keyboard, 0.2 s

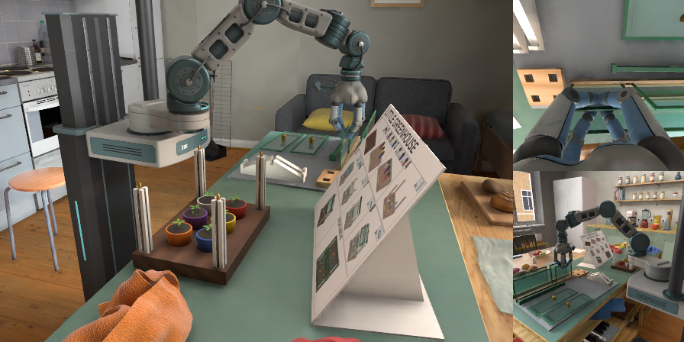R 276 317 1201, 2 100 3, 91 -3 41, 4, tips 0 -11 157, 11 0 156, 0 11 157, -12 0 157. Base. Camera 1234, 0 35 94, 100 -1 0

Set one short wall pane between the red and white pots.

> r16 k1 x4
